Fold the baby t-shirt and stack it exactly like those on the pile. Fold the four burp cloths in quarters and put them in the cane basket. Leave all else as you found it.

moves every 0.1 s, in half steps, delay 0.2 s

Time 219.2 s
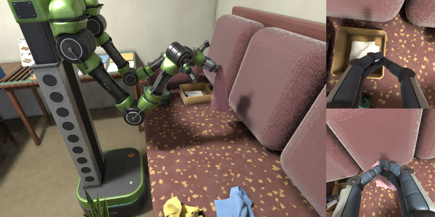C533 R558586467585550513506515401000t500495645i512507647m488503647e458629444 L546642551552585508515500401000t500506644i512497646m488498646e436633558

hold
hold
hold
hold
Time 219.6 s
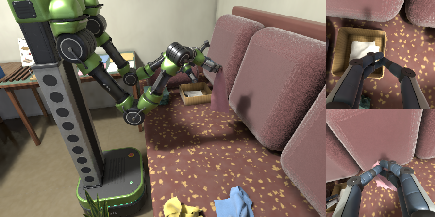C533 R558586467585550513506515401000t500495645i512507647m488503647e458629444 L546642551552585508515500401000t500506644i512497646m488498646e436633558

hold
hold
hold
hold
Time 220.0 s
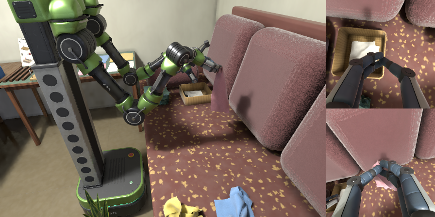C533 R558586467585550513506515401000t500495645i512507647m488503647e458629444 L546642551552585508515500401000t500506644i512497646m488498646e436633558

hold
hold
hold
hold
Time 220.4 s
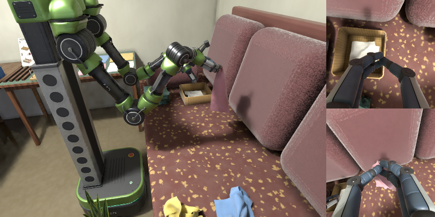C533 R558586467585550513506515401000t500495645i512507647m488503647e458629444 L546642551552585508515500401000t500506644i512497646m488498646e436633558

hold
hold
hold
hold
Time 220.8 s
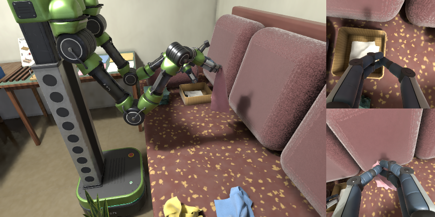C533 R558586467585550513506515401000t500495645i512507647m488503647e458629444 L546642551552585508515500401000t500506644i512497646m488498646e436633558

hold
hold
hold
hold
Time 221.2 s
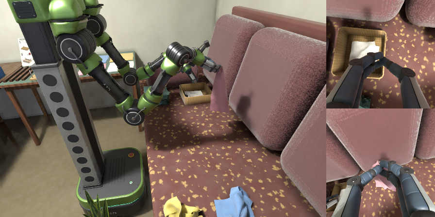C533 R558586467585550513506515401000t500495645i512507647m488503647e458629444 L546642551552585508515500401000t500506644i512497646m488498646e436633558

hold
L496496491500510489500
L492496482499520478500t500506501i500494501m500494501
L489494476498530470500t500518501i500482501m500482501
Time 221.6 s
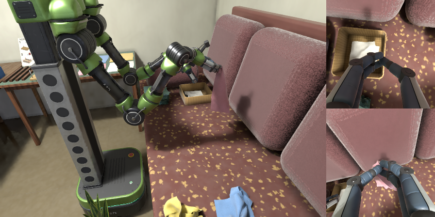C533 R558586467585550513506515401000t500495645i512507647m488503647e458629444 L546642551552585508515500401000t500506644i512497646m488498646e436633558

L488494474497532469500t500523501i500477500m500477500
L488494474496534467500t500519500i500479500m500479500
L488496474496534467500t500511500m500486500
L488496474496534467500i500493500m500493500
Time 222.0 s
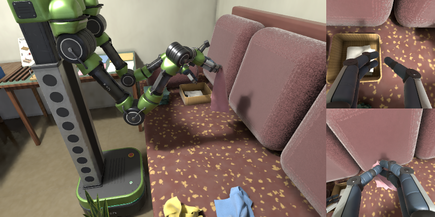C533 R557586467585550513507515401000t500495645i512507647m488503647e458629444 L545641547565576498499498400027t500524645i512480647m488480647e429635558

L488496473496534467500
L488494473498534466500
L488496474496534467500
L491498471492534468500
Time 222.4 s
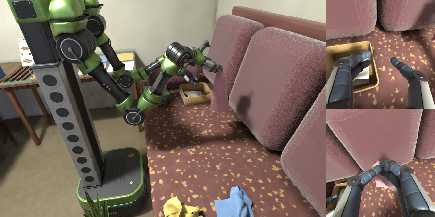C533 R558586467585550513507515401000t500495645i512507647m488503647e458629444 L543641543575565485482498402043t500531645i512471647m488471647e425637559

L497502469489534470500
L500504467486534469500
L500506467484534470500
L500506467482534471500
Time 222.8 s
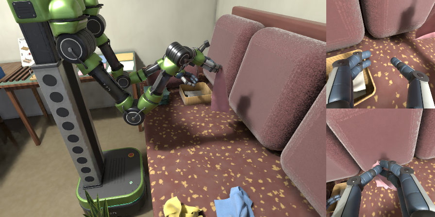C533 R558586467585550513506515401000t500495645i512507647m488503647e458629444 L542640538580550468463499407044t500531645i512470647m488470647e422638559

L500506465482534471500
L501506464482534471500
L502504466482532471500
L500502476488522479500
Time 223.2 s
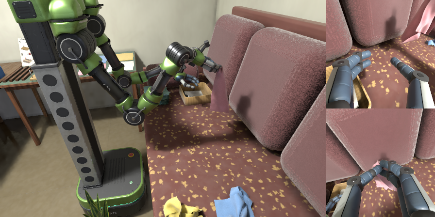C533 R558586467585550513506515401000t500495645i512507647m488503647e458629444 L543641531579531446444499417044t500531645i512470647m488470647e425637560

L499500487492512488500
hold
hold
hold
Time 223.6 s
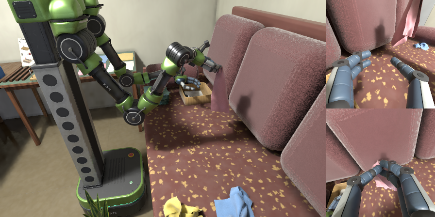C533 R558586467585550513506515401000t500495645i512507647m488503647e458629444 L543642527574518436434500425044t500531645i512470647m488470647e428636561

hold
R502498504508506503500 L494498492500496500500
R504498509516512506500 L489496485500492500500
R506496513524516509500 L484494479500488500500
R505496515526518510500 L483494477500488500500
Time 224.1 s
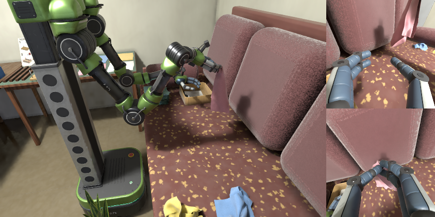C533 R558586468585551513505517402000t500495645i512507647m488503647e458629444 L543641527575518436435500424044t500531645i512470647m488470647e427636560

R507496515526518510500 L483494477500486500500
R507496516526518510500 L483494477500486500500
R507496516526518510500 L482494475500486500500
R507496516526520510500 L483494477500488500500
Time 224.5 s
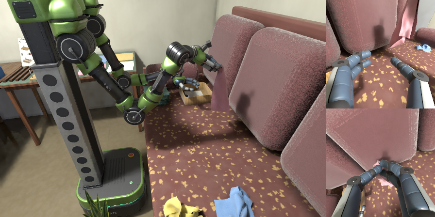C533 R559586470583554512494531405000t500495645i512507647m488502647e458629446 L541641523579518442441500420044t500531645i512470647m488470647e421638558

R507496515526520510500 L483494477500488500500
R507496515526520510500 L483494477499488498500
R507496515526518510500 L483494477499486498500
R507496515526518510500 L482494475499486498500
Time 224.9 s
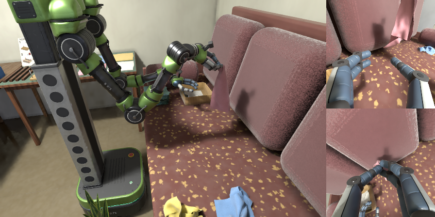C533 R561586472581557511482544412000t500495645i512507647m488502647e459629448 L538640519583518447447500416044t500531645i512470647m488470647e415640556

R507496515526518510500 L483494477500486500500
R505496515526520510500 L482494475500486500500
R505496515525520511500 L485494472500486500500
R506496513522520510500 L489494466499484498500
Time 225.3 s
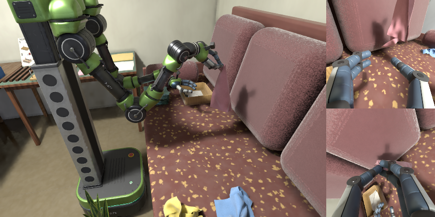C533 R562586474579560512472554421000t500495645i512507647m488502647e459629449 L536639516587518453452500412044t500531645i512470647m488470647e410641555

R506496513520518511500 L493494461499484498500
R506498513519518509500 L494494459499482498500
R506498513519518509500 L494494459499482498500
R504496514520520511500 L494494459501482497500
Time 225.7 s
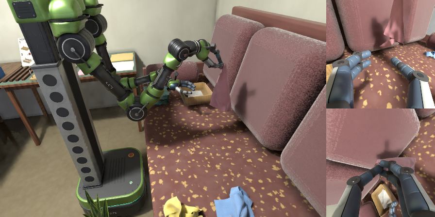C533 R563585477577563511459562433000t500495645i512507647m488502647e460628452 L535639510591518462461500408044t500531645i512470647m488470647e405641554

R504496514520520511500 L494494459500484496500
R504496514520520511500 L494494459499484498500
R506498513519520509500 L494494457499484498500
R505496511519520509500 L494494457499482498500
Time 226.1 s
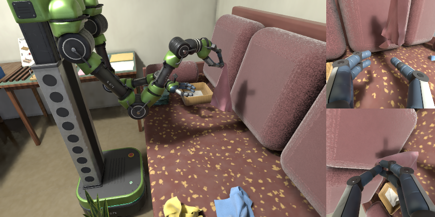C533 R565585479574567511448566445000t500495645i512507647m488502647e461627454 L534638504594516471471501404044t500531645i512470647m488470647e403641553

R505496511519518509500 L494494457499482498500
R504496514519518509500 L494494459499482498500
R506496513520518511500 L496494458499482498500
R506496513518518510500 L495494460499484498500
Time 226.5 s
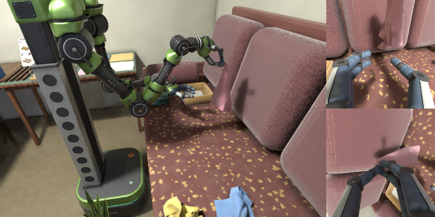C533 R566585481571569510440568459000t500495645i512507647m488502647e463626457 L534637497597516481480501402044t500531645i512470647m488470647e402641553

R503498507512514508500 L496494471499488498500
R500498504
hold
hold
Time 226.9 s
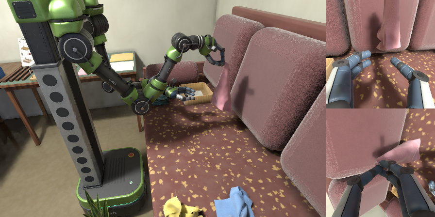C533 R567585483569572511433568471000t500495645i512507647m488502647e465624459 L533637492598515489489500401044t500531645i512470647m488470647e403641551

hold
hold
hold
hold
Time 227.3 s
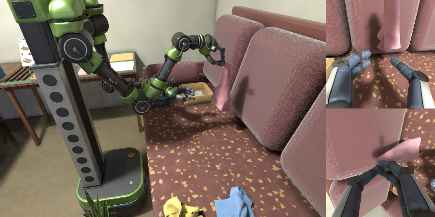C533 R567585483568572510432568472000t500495645i512507647m488502647e465624459 L533636491598515490489500401044t500531645i512470647m488470647e403641551

hold
hold
hold
hold
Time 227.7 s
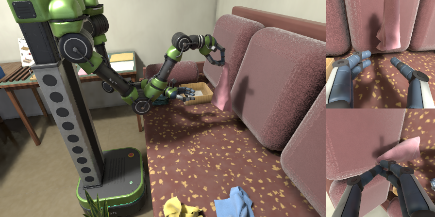C533 R567585483569572510433568472000t500495645i512507647m488502647e465624459 L533637491598515489489500401044t500531645i512470647m488470647e403641551

hold
hold
hold
hold
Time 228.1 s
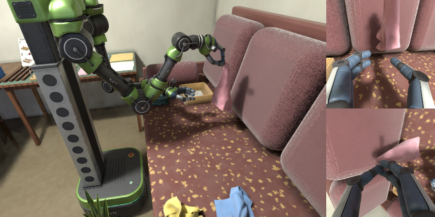C533 R567585483569572510433568472000t500495645i512507647m488502647e465624459 L533637491598515489489500401044t500531645i512470647m488470647e403641551

hold
hold
hold
hold
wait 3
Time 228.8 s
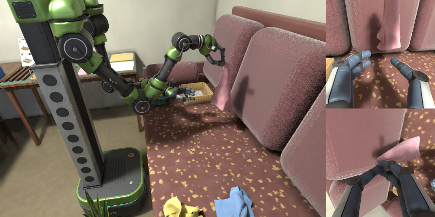C533 R567585483569572510433568472000t500495645i512507647m488502647e465624459 L533637491598515489489500401044t500531645i512470647m488470647e403641551

hold
hold
hold
hold
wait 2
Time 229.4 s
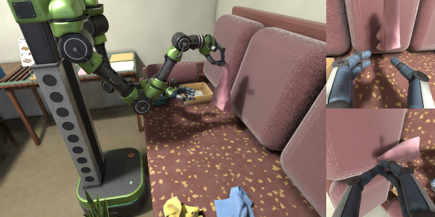C533 R567585483569572510433568472000t500495645i512507647m488502647e465624459 L533637491598515489489500401044t500531645i512470647m488470647e403641551

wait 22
L509502505500514500500t500496500i500505500m500506500
L521502508500530500500
L531502515500542500500t500496500i500505500
L533498516499546498500t500496500i500505500m500504500
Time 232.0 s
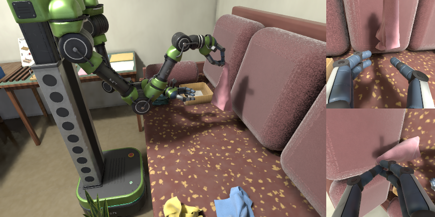C533 R567585483569572510433568472000t500495645i512507647m488502647e465624459 L535637492597515484483500401038t500529645i512473647m488474647e404641551

L533498516499548498500t500496500
L534498513499548498500t500498500i500502500m500503500
L536498506499544498500t500493498i500506498m500507498
L536500497499540498500t500499500i500501500m500502500
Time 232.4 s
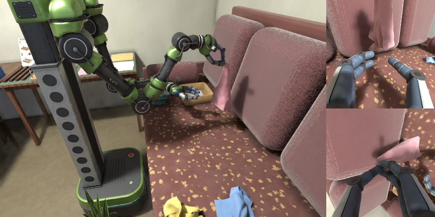C533 R567585483569572510433568472000t500495645i512507647m488502647e465624459 L540638493590515459458500409029t500525645i512478647m488478647e413640551

L537500490500538500500i500499500m500498500
L537502485500536500500
L539502484500536500500
L536502483500534500500m500499500
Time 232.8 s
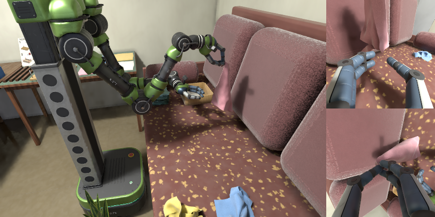C533 R567585483569572510433568472000t500495645i512507647m488502647e465624459 L545638492580514442441501419026t500523645i512479646m488480646e424637551

L526500490500524500500
hold
hold
hold
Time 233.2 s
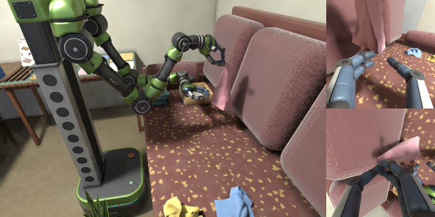C533 R567585483568572510432568472000t500495645i512507647m488502647e465624459 L551639489569514429428500430028t500523645i512478646m488478646e439631550

hold
hold
hold
L507500490
L514502483
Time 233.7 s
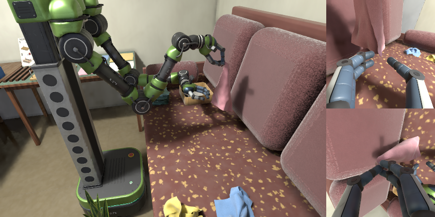C533 R567585483569572510433568472000t500495645i512507647m488502647e465624459 L551638489569514429428500431028t500523645i512478646m488478646e439631550

L521502478
L524502476
L524502476
L523502474
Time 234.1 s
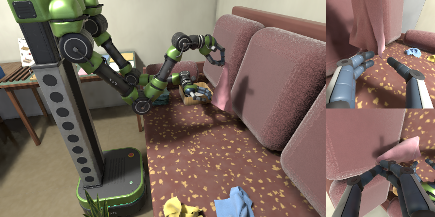C533 R567585483569572510433568472000t500495645i512507647m488502647e465624459 L554639487569514429428500431028t500523645i512478646m488478646e441630549

L523502474
L522502477
L515500484
hold
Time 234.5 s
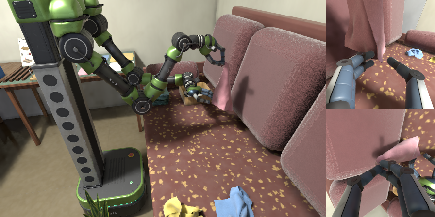C533 R567585483569572510433568472000t500495645i512507647m488502647e465624459 L558640482569514429428500431028t500523645i512478646m488478646e447626547

L501498497
hold
hold
Lm500501500
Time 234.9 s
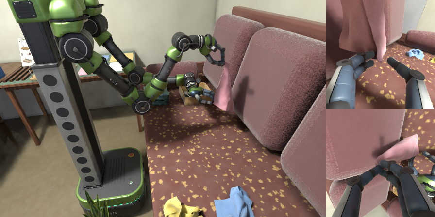C533 R567585483569572510433568472000t500495645i512507647m488502647e465624459 L560640481569514429428500431028t500523645i512478646m488478646e448625546

Lt500496500i500504500m500505500
hold
Lt500496500i500504500m500505500
Lt500496500i500504500m500505500
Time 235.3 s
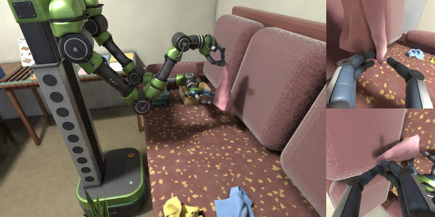C533 R567585483569572510433568472000t500495645i512507647m488502647e465624459 L560640481569514429428500431023t500521645i512480646m488481647e449625546

Lt500496500i500504500m500505500
Lt500496500i500504500m500505500
Lt500496500i500504500m500505500
Lt500496500i500504500m500505500
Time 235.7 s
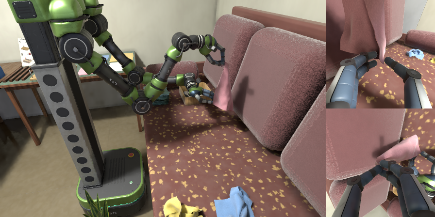C533 R567585483569572510433568472000t500495645i512507647m488502647e465624459 L560640481569514429428500431013t500516645i512485646m488487647e448625546

Lt500496500i500504500m500505500
Lt500496500i500504500m500505500
Lt500496500i500504500m500505500
Lt500496500i500504500m500505500
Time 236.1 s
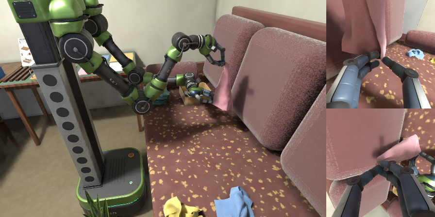C533 R567585483569572510433568472000t500495645i512507647m488502647e465624459 L560640481569514429428500431003t500511645i512489646m488493647e448625546

Lt500496500i500504500m500505500
Lt500496500i500504500m500505499
Lt500495500i500505500m500504499
Lt500495500i500505500
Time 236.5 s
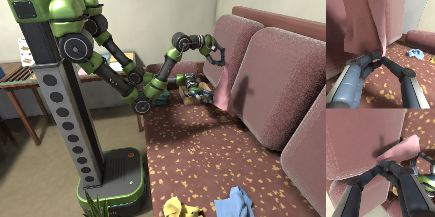C533 R567585483569572510433568472000t500495645i512507647m488502647e465624459 L560640481569514429428500431000t500508646i512493647m488497647e448625546

Lt500494500i500506500
Lt500492496i500506497m500507497
Lt500482490i500515492m500515493
Lt500474483i500522487m500521488
